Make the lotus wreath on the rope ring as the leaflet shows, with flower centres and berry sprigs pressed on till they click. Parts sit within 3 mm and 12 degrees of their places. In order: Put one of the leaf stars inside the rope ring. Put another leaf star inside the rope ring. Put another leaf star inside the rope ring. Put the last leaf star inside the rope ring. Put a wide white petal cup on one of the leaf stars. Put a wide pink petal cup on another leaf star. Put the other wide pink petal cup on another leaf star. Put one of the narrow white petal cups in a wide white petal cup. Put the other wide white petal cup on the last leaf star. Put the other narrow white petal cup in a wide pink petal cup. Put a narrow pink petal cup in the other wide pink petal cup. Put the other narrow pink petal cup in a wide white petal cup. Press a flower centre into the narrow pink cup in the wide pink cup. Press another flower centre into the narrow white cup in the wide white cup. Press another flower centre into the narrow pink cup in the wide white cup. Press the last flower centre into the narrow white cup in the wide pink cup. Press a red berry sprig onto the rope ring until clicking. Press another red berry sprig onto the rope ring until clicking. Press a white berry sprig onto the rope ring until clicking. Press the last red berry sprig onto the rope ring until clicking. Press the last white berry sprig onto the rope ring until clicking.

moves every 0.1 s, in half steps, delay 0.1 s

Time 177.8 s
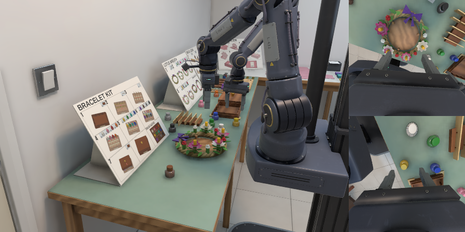C521 R568615568500600500414500550064e616494572 L529592517500600500501500600080e568492463

done
